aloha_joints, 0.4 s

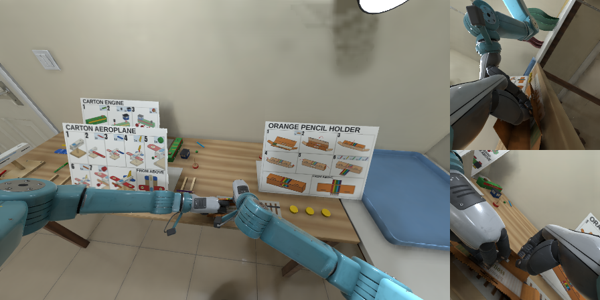R joints 35 16 -60 115 -12 -86 58, 468 -27 60, 23 2 -97, 97 8 23, 3, tips 15 37 124, 21 55 126, 4 55 125. L joints 73 41 -110 98 26 12 13, 441 30 20, 33 -47 -82, 6 88 -48, 2, tips 15 -39 124, 21 -55 125, 4 -56 125. Torso joints 287. Base. Head 3 41. Camera 160 4 570, 75 4 -66, 5 -100 0
[1.275, 0.715, -1.922, 1.706, 0.446, 0.212, 0.232, 0.02, 0.015, -0.039, 0.124, 0.021, -0.055, 0.125, 0.004, -0.056, 0.125, 0.605, 0.280, -1.056, 2.000, -0.201, -1.502, 1.013, 0.03, 0.015, 0.037, 0.124, 0.021, 0.055, 0.126, 0.004, 0.055, 0.125, 0.287, 0.000, 0.000, 0.000, 0.050, 0.720]

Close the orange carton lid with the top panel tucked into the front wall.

[1.269, 0.711, -1.925, 1.694, 0.445, 0.215, 0.232, 0.11, 0.018, -0.030, 0.127, 0.021, -0.055, 0.125, 0.004, -0.056, 0.125, 0.618, 0.255, -1.011, 1.987, -0.077, -1.577, 0.966, 0.47, 0.015, 0.014, 0.124, 0.021, 0.079, 0.125, 0.004, 0.078, 0.125, 0.287, 0.000, 0.000, 0.000, 0.050, 0.719]
